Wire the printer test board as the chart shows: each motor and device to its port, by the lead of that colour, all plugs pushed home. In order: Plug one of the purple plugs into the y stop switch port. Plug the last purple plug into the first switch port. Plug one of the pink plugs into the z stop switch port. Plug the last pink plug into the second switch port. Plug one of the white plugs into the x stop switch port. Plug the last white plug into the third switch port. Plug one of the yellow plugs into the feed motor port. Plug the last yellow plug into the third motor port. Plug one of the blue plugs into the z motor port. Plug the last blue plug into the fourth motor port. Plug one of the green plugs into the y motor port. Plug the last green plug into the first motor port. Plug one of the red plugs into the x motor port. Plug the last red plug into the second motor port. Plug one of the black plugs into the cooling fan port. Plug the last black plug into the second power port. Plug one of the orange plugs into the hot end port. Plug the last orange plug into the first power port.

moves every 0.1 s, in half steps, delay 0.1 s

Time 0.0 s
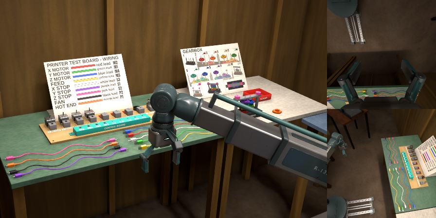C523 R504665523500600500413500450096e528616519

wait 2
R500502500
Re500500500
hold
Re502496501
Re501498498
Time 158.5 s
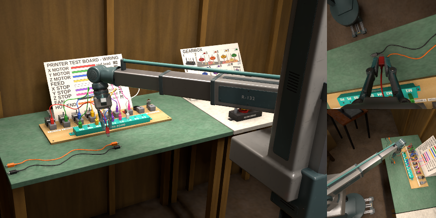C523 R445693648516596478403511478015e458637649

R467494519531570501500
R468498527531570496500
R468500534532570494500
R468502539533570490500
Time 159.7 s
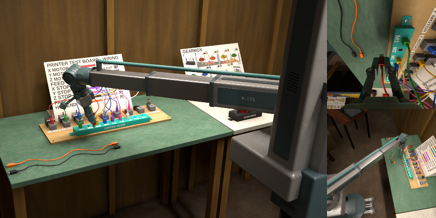C523 R424696670529594516448502585015e430640651

R466516557503500495500
R481508533
hold
hold
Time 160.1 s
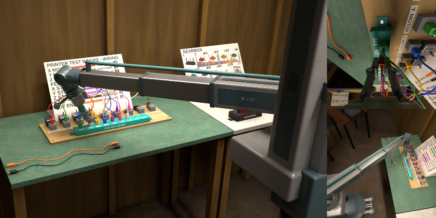C523 R417699681534592518450502586015e420644660

hold
hold
hold
hold
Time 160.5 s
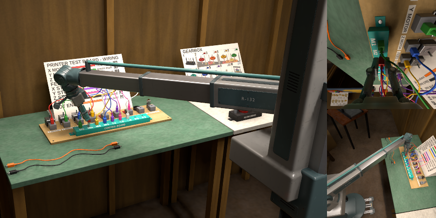C523 R417699682534592519449501586015e420644660

hold
hold
hold
hold
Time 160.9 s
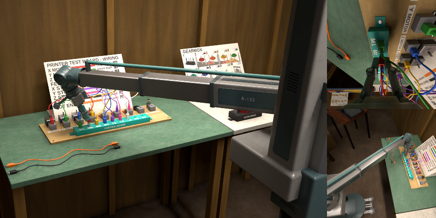C523 R417699682534592519449501586015e420644660

R500508500
R500516500499500502500
R500520500
R500518500
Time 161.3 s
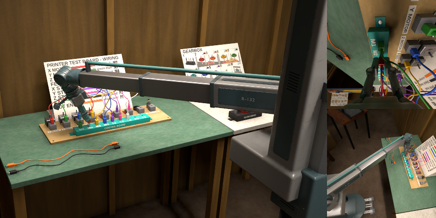C523 R417699682534592519450501586015e420645661

hold
R498506499
hold
hold
R500512500
